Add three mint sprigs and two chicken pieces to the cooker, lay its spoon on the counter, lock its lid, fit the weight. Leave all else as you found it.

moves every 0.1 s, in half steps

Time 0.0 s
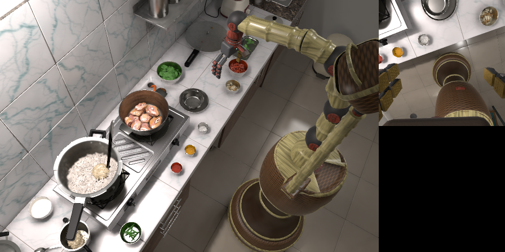C558 R560783506501600500576500565132e644701444

R504496499
B502501502
B507504507
B514507515
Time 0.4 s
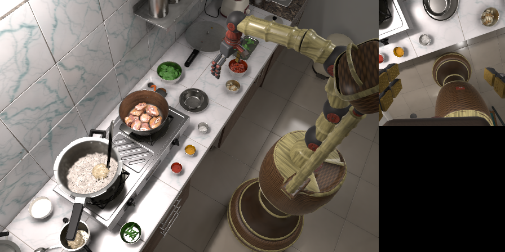C558 R558783505500600500575500566132e643701445

B520511523
B526515529
B531518534
B535520539
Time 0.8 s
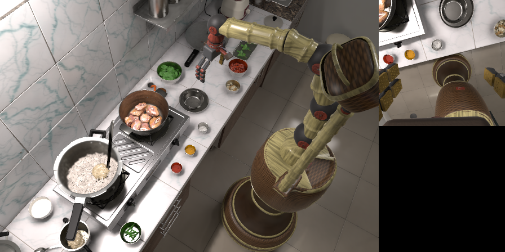C558 R541783500501600500570500572132e629701446

B538522543
B540523544
B540523544
B539523543
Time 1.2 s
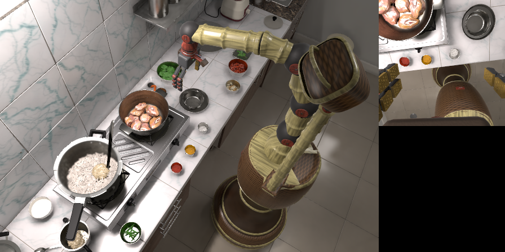C558 R514783489501600500560500580132e609701446

R506496501 B537522541
B534519537
B529516532
B523513526
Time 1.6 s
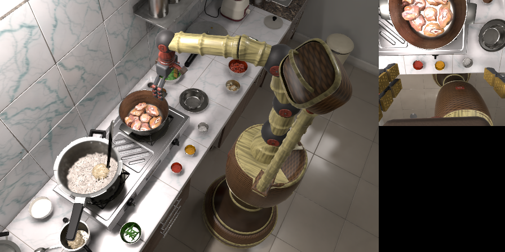C558 R490783475501600500550499587132e592700444

B517509518
B510505511
hold
hold
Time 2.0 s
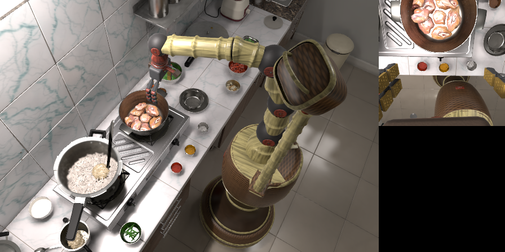C558 R486783471501600500547500588132e586700443

hold
hold
hold
R521512529500502500460
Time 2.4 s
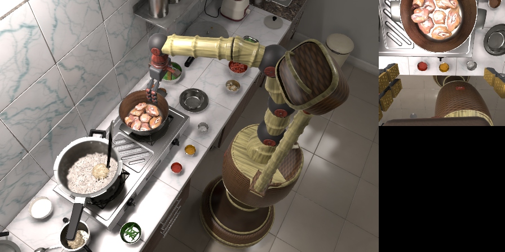C558 R485783472501600500547500588132e585701444

R547524560501504502460
R565534581501504502460
R567536587502504503500
R565542588504506502460
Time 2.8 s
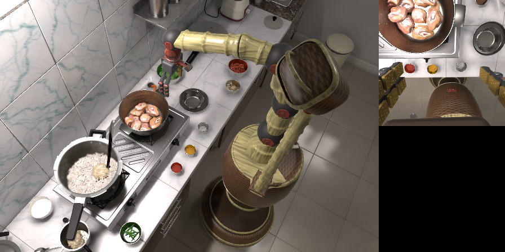C558 R498791488499600500550500586117e591700445

R563542588503506500460
R564542587503504500460
R567542590503504500460
R568540589504504502460
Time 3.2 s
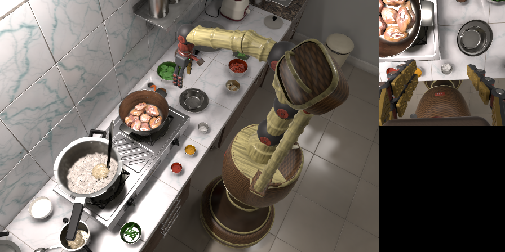C558 R512801506498600501553500585081e594700448

R568542589504506502468
R568540589
R567542590504504499500
R567542590504506499500
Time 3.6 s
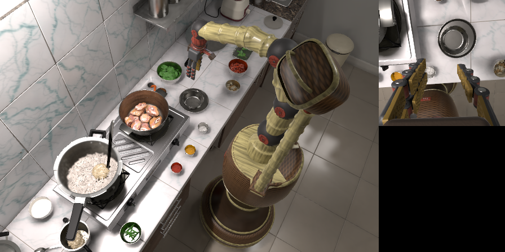C558 R526810525497600502556500583053e595701452

R565542588503506500500
R565540588504506502500
R567542587
R567542587504504499500
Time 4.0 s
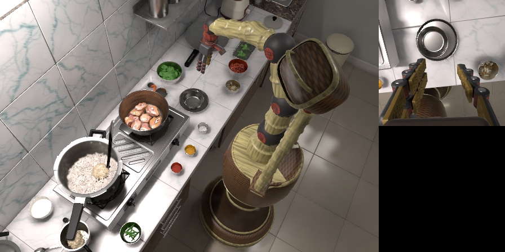C558 R539819543495600503559501581053e594704461

R565542588504506499500
R564542587503506500500
R566542586503504500500
R564542587506504501500
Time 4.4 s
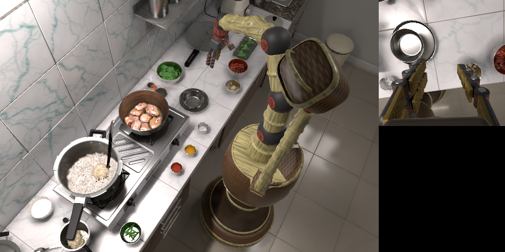C558 R553829562494600504562501579053e594708474

R564540587506506501500
R566540586
R566542586503504500500
R564542587503506500500
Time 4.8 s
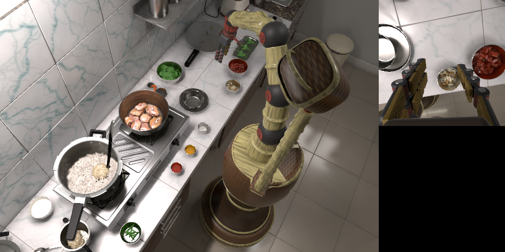C558 R567838580493600505565501576053e595714488

R564540587506506501500
R563540585506504501500
R565540584504504499500
R563542585503506500500
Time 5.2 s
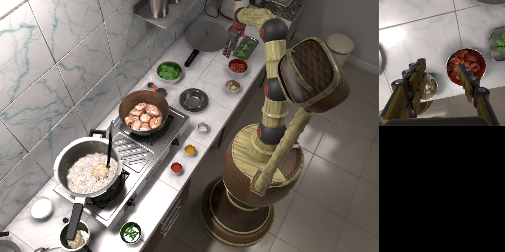C558 R579846596493600506567500574053e599723503

R564542587504506502500
R564542587504506502500
R563540585
R563540585504504499500
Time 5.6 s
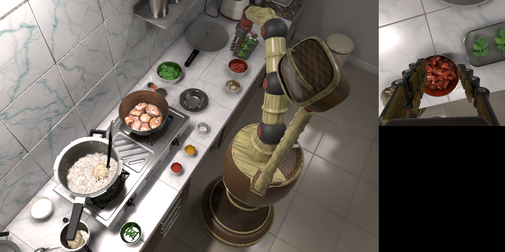C558 R593856614491599507570501572053e605736518

R563540585506506501500
R565542584506506501500
R564540582504504502500
R555534574503504500500
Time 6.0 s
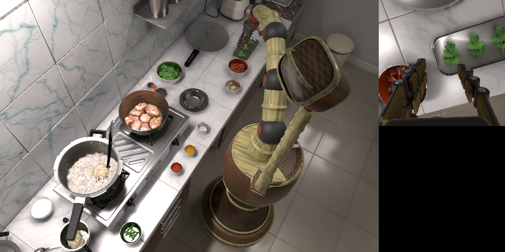C558 R608866634490599508572501569053e611752531

R543528557504504499500
R522514531
hold
hold
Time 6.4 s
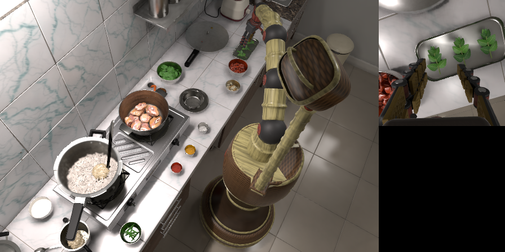C558 R612869640491599510573500568053e614760536

hold
R502498499
hold
R502496499
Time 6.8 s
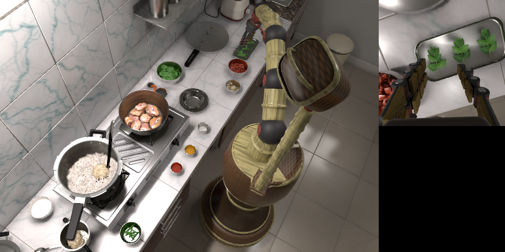C558 R612869640491599510573500568053e614760536

hold
hold
hold
hold
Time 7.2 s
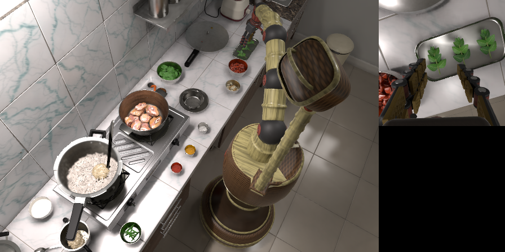C558 R612869640491599510573500568053e614760536

R492520496500506500500
R485546493500512500500
R481562491500514500500
R481558494501514502500
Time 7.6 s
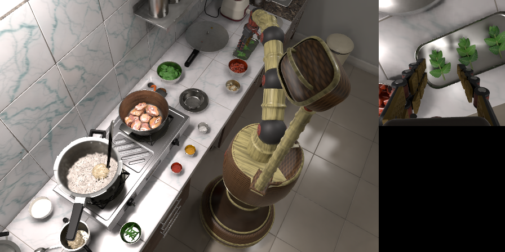C558 R610878640492599511578500563053e613764537

R484552494501512502500
R489546495500508500500
R494538499
R496534498
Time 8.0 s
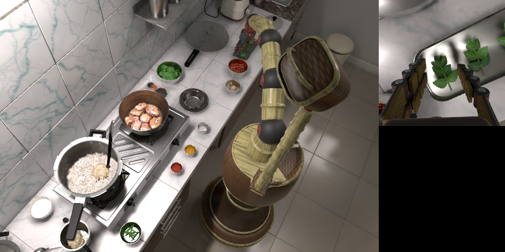C558 R607890640492599511582500558053e611770539

R497518500
hold
hold
R502496496501500502480
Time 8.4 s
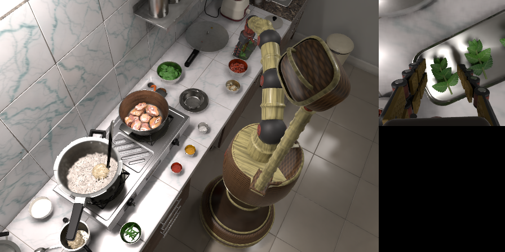C558 R606891640492599511582500558053e611771540

hold
hold
hold
hold
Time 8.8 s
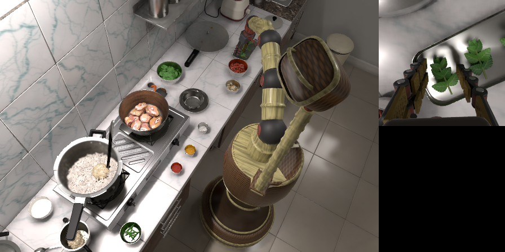C558 R607892640491599511582501558046e611771540

hold
hold
hold
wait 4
R499492496
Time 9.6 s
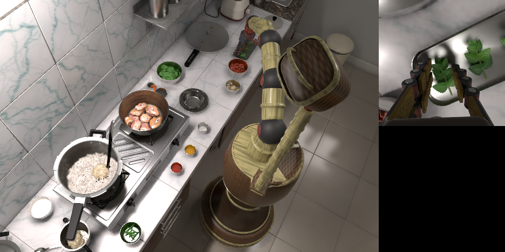C558 R607892640491599511582501558034e611771540

R498492494
hold
hold
hold
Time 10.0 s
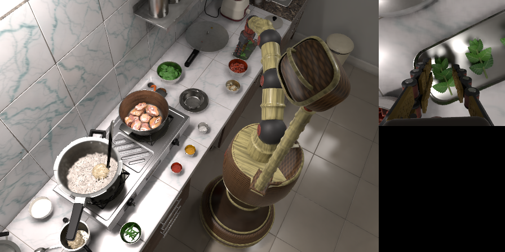C558 R606891640491599511582500558034e611771540

R499464496
R496432491
R487406482502500499500
R481406470
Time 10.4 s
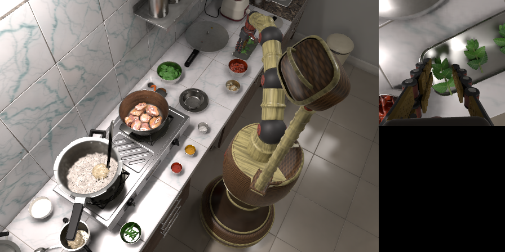C558 R605880638492599512582500558034e610762536

R471404462
R466410456
R468424459
R476442466
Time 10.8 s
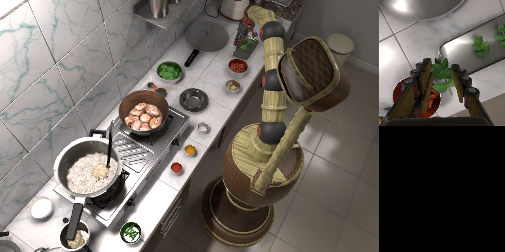C558 R599862630492599512582499558034e607747527

R486468480
hold
hold
hold
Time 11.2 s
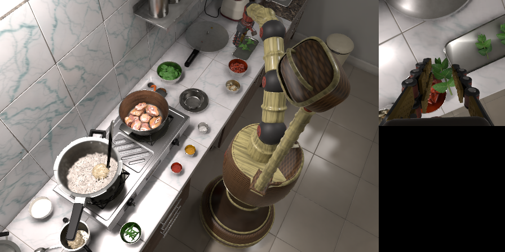C558 R597859628492599512582500558034e606744525

R499494496
hold
hold
hold
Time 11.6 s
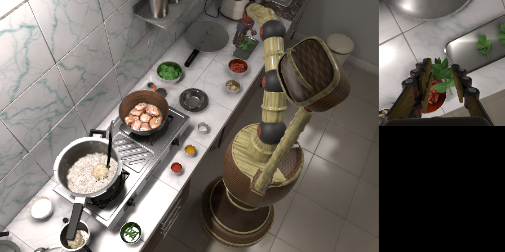C558 R596859628492599511582500558034e606744525

R476488473500498500500
R447478447501494502500
R422466421501490502500
R408462406500488503500
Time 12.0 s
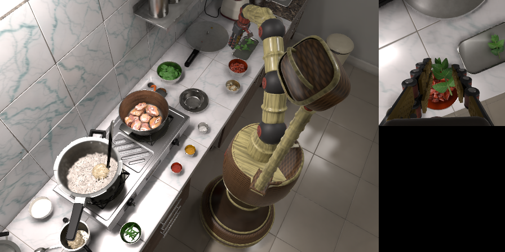C558 R589856622491599512580500560034e602737518

R403464402500488503500
R404466404500488503500
R406466405498486504500
R403464405498486504500
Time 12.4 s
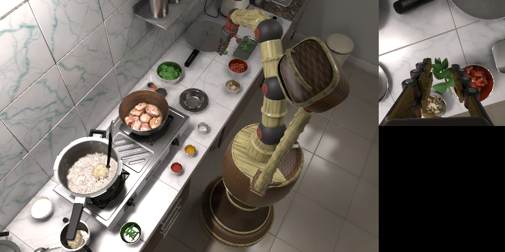C558 R566849599488599511573501568034e594726504

R402464403498488504500
R400464401498488504500
R403464402498488504500
R403464402500486503500
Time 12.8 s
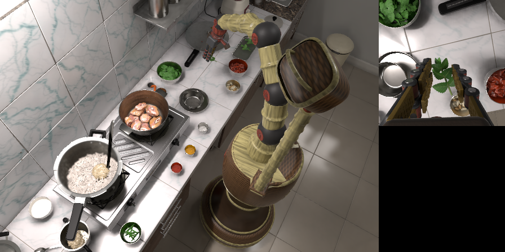C558 R545842580485598510567502574034e588718490

R402464403500486503500
R402464403498486504500
R402464403498488504500
R402464403498488504500
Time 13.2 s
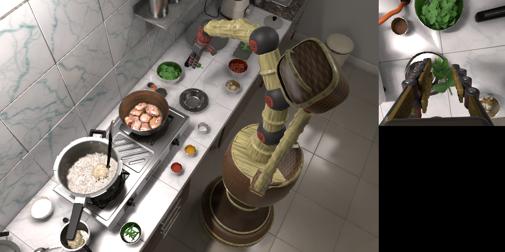C558 R524835560483598509560503580034e584713478

R403464402498486504500
R402462403499486506500
R402464403499488506500
R402464403498488504500
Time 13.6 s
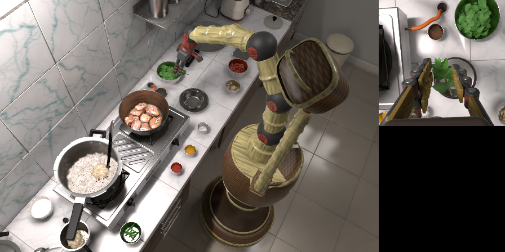C558 R503828540480598508552503585034e580710468

R402464403498486504500
R402464403498486504500
R402464403498486504500
R402464403498488504500
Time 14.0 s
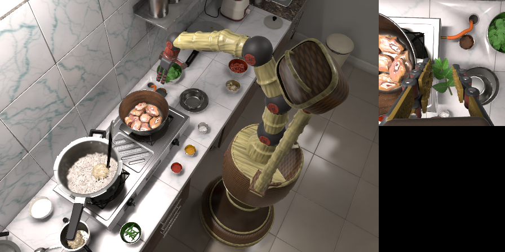C558 R482821520478597506544504590034e575709462

R402464403499488506500
R403464405499486506500
R403464405498486504500
R403464405498488504500
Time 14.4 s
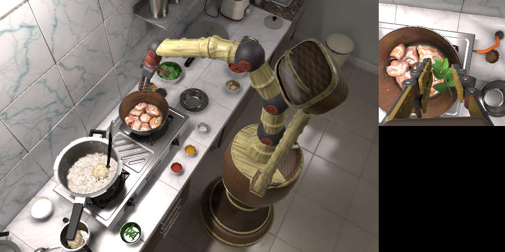C558 R461815501476597504535505593034e567711456

R403466405499488506500
R404464406499486506500
R406464405500486503500
R404464406498486504500
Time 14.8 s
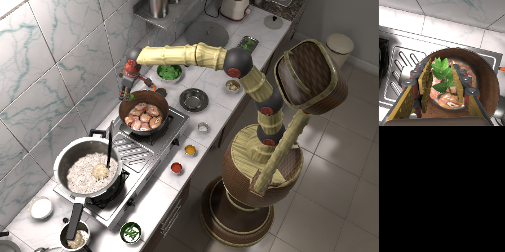C558 R439808481474597502527505596034e556715452

R406470402499486506500
R411472399499488506500
R418476392499488506500
R423480388499486506500
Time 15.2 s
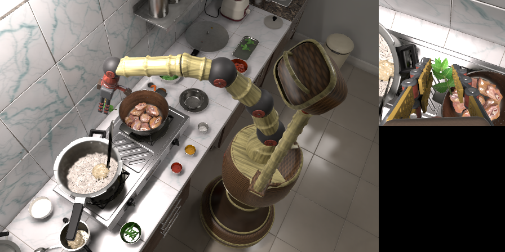C558 R419803459472596500518505598034e543722445

R428486385499484506500
R433492381499486506500
R440498378499486506500
R450504374499486506500
